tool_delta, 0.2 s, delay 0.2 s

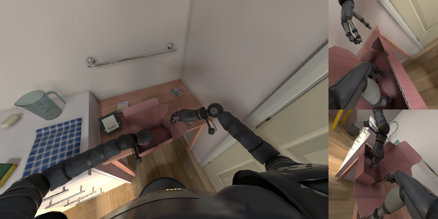R 102 590 352, -23 95 19, -97 -24 1, 96, tips 15 -12 123, 21 106 124, 4 106 125, -13 107 122, -28 105 102. L -111 675 278, -13 97 22, -84 1 -54, 45, tips 10 -5 124, 13 -87 125, 6 -44 72, -10 -41 64, -21 -39 59. Base. Head -10 52. Camera 691, 0 79 62, 100 0 0

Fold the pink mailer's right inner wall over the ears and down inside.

R497492518501500471500t500500500i500500500m500500500r500500500l500500500 L503505514499502500499t505499500i502500501m500500500r500500499l500500500 B500500500
